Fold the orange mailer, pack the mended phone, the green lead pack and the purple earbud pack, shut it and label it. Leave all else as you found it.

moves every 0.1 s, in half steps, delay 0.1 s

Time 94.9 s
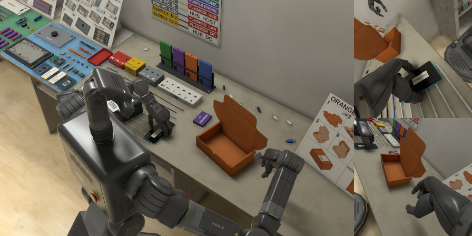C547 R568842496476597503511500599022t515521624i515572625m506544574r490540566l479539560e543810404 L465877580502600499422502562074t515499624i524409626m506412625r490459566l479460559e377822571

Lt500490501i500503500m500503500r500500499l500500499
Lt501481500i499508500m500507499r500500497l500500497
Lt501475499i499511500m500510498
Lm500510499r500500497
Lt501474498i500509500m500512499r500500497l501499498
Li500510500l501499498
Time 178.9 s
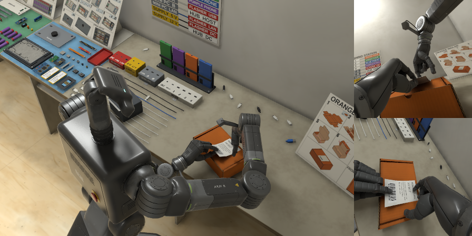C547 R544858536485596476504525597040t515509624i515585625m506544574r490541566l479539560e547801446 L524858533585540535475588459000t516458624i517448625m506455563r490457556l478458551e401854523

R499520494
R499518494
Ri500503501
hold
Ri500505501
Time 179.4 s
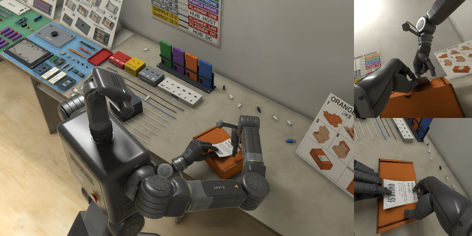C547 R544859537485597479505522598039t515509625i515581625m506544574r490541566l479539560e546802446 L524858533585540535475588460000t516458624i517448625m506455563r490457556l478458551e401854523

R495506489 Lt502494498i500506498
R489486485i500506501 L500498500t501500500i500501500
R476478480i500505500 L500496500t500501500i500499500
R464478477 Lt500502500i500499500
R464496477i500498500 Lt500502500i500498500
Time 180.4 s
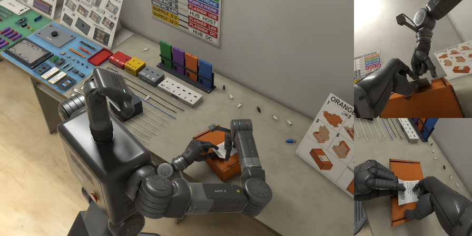C547 R536859531485596478505523597039t515509624i515582626m506544574r490541566l479539560e547803441 L524857533585540535475588459004t515467624i516441625m506456566r490458558l478459553e401854522

Ri500504500 L478500486i499499500m500501504l501502504
L473500483r500500502l500501503
R499518494i499507500 L467496484t501497500m500501504r500500502
Ri498510500 L451492482t502495499m500500502r500500502
Ri498513501 L452492486t501495500m500499502r500500502l500500501e456496504
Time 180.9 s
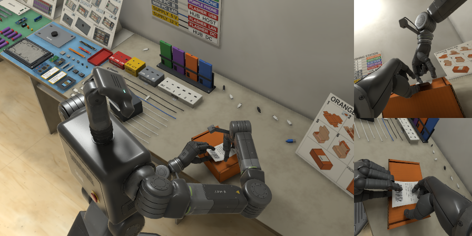C547 R535860531485597479504522598036t515509625i517577625m506544574r490541566l479539560e547803440 L520857530585540535475588460010t514473625i515439625m506457572r490459564l478461558e397854521

Ri497514501 L474496496
Ri498515500
Ri498516500
Ri497517499
Ri497518499
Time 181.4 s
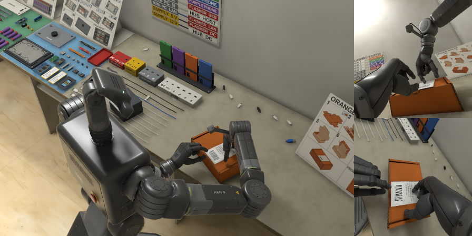C547 R535860531485597479504522598037t515509625i516578625m506544574r490541566l479539560e547803440 L513856528585540535475588460006t516468625i515439625m506456574r490459565l478461559e391853522

Ri497519499
Ri497520499 L503502503
Ri497521498 L504502505
Ri497522498 L504502505
Ri497523498
Ri497523498
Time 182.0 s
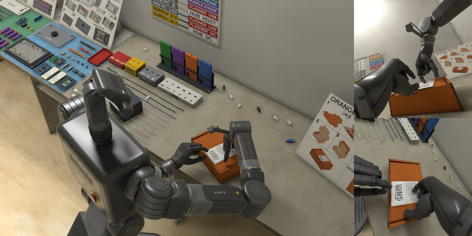C547 R535859531485597479504522598038t515509625i515580625m506544574r490541566l479539560e547803440 L514857528585540535475588460006t516468625i515439625m506456574r490459565l478461559e391853522

Ri497524497
R502514499 L501500506t500502500i500497500
R493494494i497523497 L487494521498502505500t500508500i500492500
R481474487i498521497 L472488536498504510500t500513500i500487500
R464470477e511482484 L461484546497504512500t499517500i499483500
R455480472i502488502 L460484544496504511500t499518500i499482500
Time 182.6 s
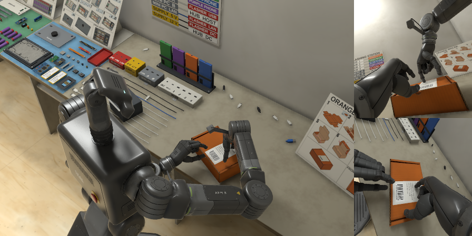C547 R534858529485596478505523597049t515509625i512603623m506544574r490541566l479539560e548803439 L512856532584543533471587459016t516475625i515432625m506456574r490459565l478461559e387852524

R465506476i502482503 L459484542496504511500t500516500i500484500r500501501
R482524488i502482502 L459482542498504510500
R494534496 L460484544499504512500
R497534499 L463484545497504512500i500499500
R497522499 L463484545497504512500
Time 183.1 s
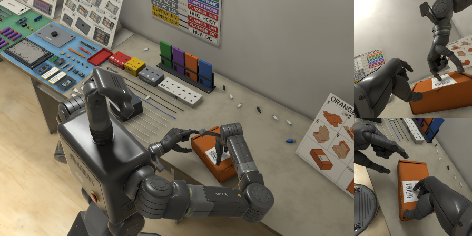C547 R527859525485596477505524597041t515509624i515585625m506544574r490541566l479539560e548803436 L501852542580552529462582458047t515495625i515411626m506456574r490460566l478461559e376848531

R498512495 L462484543497504512500
R501482488 L465484544497502512500
R506450480498502501500i501503501 L465484544497502512500
R523436457509508500500 L465484544499504512500
R537446431518514501500i500500501 L462482543499504512500
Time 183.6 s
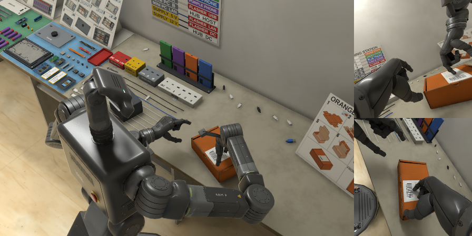C547 R527856524485596478505523597040t515509625i515585625m506544574r490541566l479539560e549802434 L492849553575561525452576457047t515496625i515411626m506456574r490460566l478461559e366839543

R545460413521516502500i500499500e506476370 L461482541497504512500
R546460410522516501500 L464482538496504511500
R545462413522516501500 L478490525
R543466420521514502500 L491498510499500503500
R529476446513510501500 L499500503
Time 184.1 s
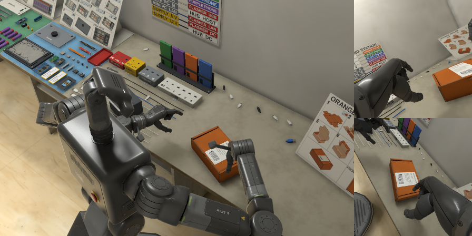C547 R537845505483599497518506598040t515509625i515584625m506544574r490541566l479539560e549796405 L483846563571568521444571457047t515496625i515411626m506456574r490460566l478461559e358824556

hold
hold
hold
hold
hold
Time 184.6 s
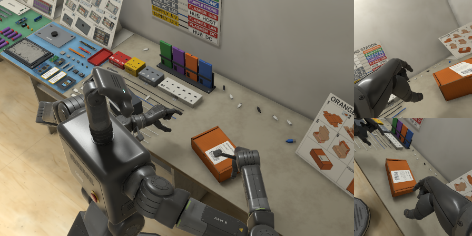C547 R540842499483599504522500597040t515509625i515584625m506544574r490541566l479539560e547794395 L483846563570568521444571457047t515496625i515411626m506456574r490460566l478461559e358824557

hold
R502498499 L498498496
R502498499
hold
hold
R489516540487492501500
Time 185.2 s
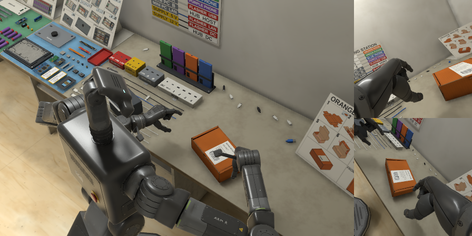C547 R541842498483599504522500597040t515509625i515584625m506544574r490541566l479539560e547793395 L483845563570568521444571457047t515496625i515411626m506456574r490460566l478461559e358824556

R476532580476486500500
R467542609468480501500
R469542608469482498500
R467546600478488499500e497514641
R467552584487494499500
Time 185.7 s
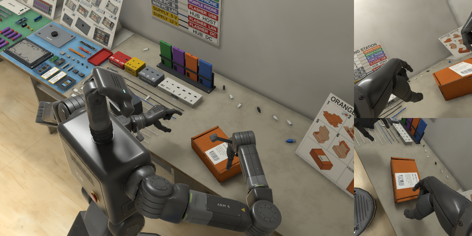C547 R536849515483597484511518598040t515509625i515584625m506544574r490541566l479539560e551799422 L483846563570568521444571457047t515496625i515411626m506456574r490460566l478461559e358824556

R481546550
R493534518
R502526499
R500524496502500499500
R500518496
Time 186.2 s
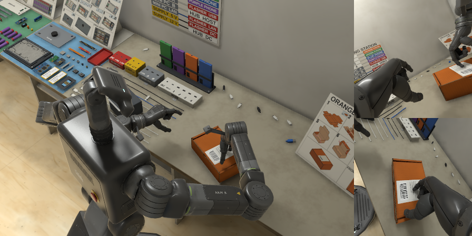C547 R531859527484596477509524597040t515509625i515584625m506544574r490541566l479539560e548803437 L483846563570568521444571457047t515496625i515411626m506456574r490460566l478461559e358824557

hold
hold
R501516493i500504501
hold
R498502490i500506501
R495478489i500507500
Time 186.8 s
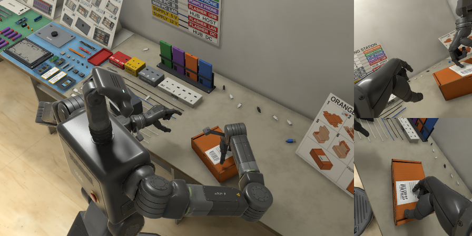C547 R532859528485597480509522597038t515509625i515581625m506544574r490541566l479539560e548803437 L483846563570568521444571457047t515496625i515411626m506456574r490460566l478461559e358824556

R479468483
R458472475i500500499
R453498468i500498500
R471518478i500497500
R490528493
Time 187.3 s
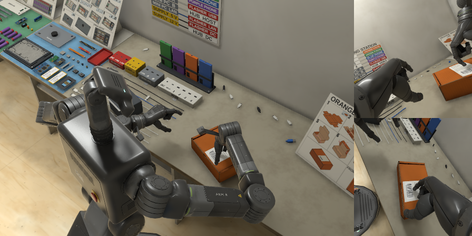C547 R525856523484596478509524597041t515509625i515586625m506544574r490541566l479539560e549802434 L483846563570568521444571457047t515496625i515411626m506456574r490460566l478461559e358824557

R500532500
R500526500
R501518497
Ri500503500
Ri500505501
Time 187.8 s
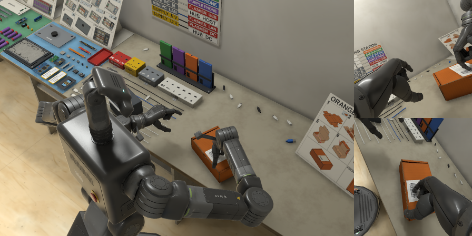C547 R523860523484597479509522597038t515509624i515581625m506544574r490541566l479539560e548805433 L483845563570568521444571457047t515496625i515411626m506456574r490460566l478461559e358824557

hold
R500508491t500499500i500508501
R504476485496500502500t500493500i500515500
R511442475498502501500i500517499e516466478
R527428451509508500500i500509499e519460435
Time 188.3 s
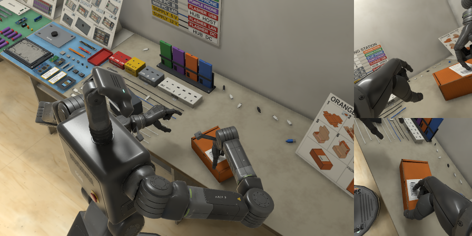C547 R524857521484596479509523597047t515506625i515591626m506544574r490541566l479539560e548804432 L483846563570568521444571457047t515496625i515411626m506456574r490460566l478461559e358824556

R540440421517514499500i500499500
R550454399522516499500
R551456397522516501500i500496500
R548458400521516502500i500498500
R545460408520514500500
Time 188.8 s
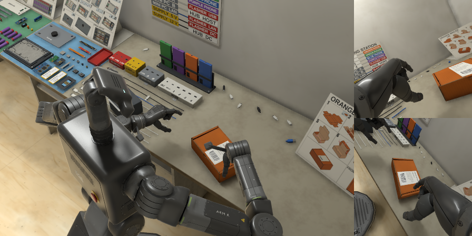C547 R534844502483599496520507598051t515502625i515592625m506544574r490541566l479539560e549796406 L483845562570568521444571457047t515496625i515411626m506456574r490460566l478461559e358824557

R531474441513510499500
R514490476
L501500502
R502500504
hold
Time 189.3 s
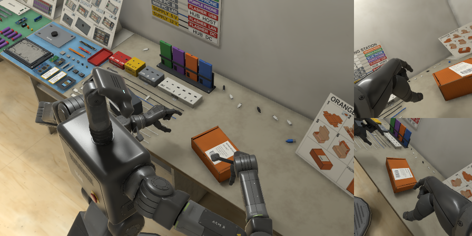C547 R539839492484599505526500597051t515502625i515592625m506544574r490541566l479539560e544791388 L483845563570568521444571457047t515496625i515411626m506456574r490460566l478461559e358824557

hold
hold
hold
hold
hold
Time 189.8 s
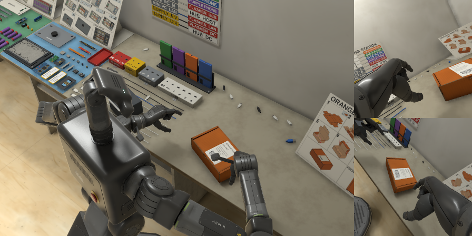C547 R539839492484599504526500597051t515502625i515592625m506544574r490541566l479539560e545791388 L483845562570568521444571457047t515496625i515411626m506456574r490460566l478461559e358824557

hold
hold
hold
hold
hold
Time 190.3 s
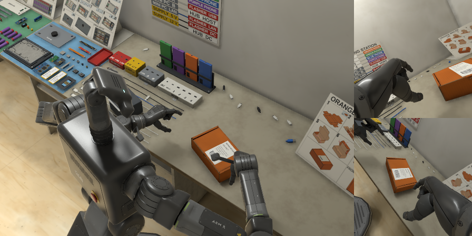C547 R539839492484599504526500597051t515502625i515592625m506544574r490541566l479539560e545791388 L483845562570568521444571457047t515496625i515411626m506456574r490460566l478461559e358824557

done
